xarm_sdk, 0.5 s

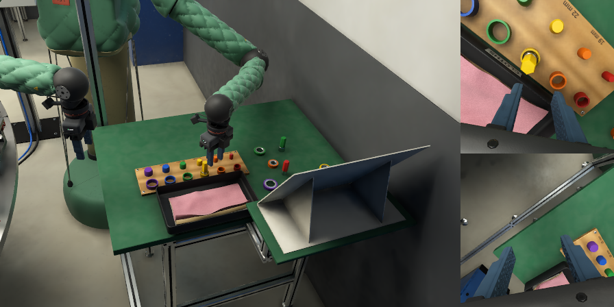R 776 136 1012, 0 0 -100, -99 12 0, 59. L 667 525 877, 0 0 -100, -69 73 0, 38. Base. Camera 1693 437 1771, -76 10 -64, 7 99 7
right.set_servo_cartesian([775.8, 136.1, 1011.8, -179.9, 0.2, -96.7])
right.set_gripper_position(458)
left.set_servo_cartesian([667.3, 524.9, 877.2, -179.8, -0.2, -136.6])
left.set_gripper_position(293)
base.move(0.0, 0.0, 0.0)

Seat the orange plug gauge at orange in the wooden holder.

right.set_servo_cartesian([776.1, 136.2, 1011.5, -179.9, 0.2, -96.7])
left.set_servo_cartesian([691.7, 630.3, 878.8, -179.8, 0.1, -136.6])
